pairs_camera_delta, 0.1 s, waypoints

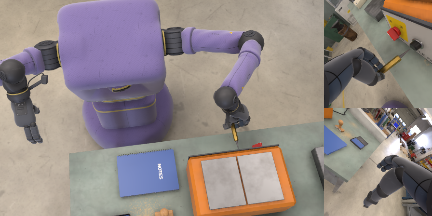R -400 56 1160, 0 42 91, 13 90 -42, 83, tips 17 -11 104, 26 92 107, 7 92 107. L 260 56 1323, -22 44 87, -97 3 -25, 7, tips 17 -28 105, 26 -51 106, 7 -51 106. Camera 1290, 0 -43 -90

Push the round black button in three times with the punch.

R: position x=-1 y=+0 z=+0 rotation rx=-0.1 ry=+0.0 rz=+0.0 | L: position x=-6 y=-3 z=+0 rotation rx=+0.1 ry=+0.0 rz=+0.0 grip=-7 thumb thumb_x=+5 thumb_y=-36 thumb_z=-20 index index_x=+0 index_y=+26 index_z=-17 middle middle_x=+0 middle_y=+16 middle_z=-8
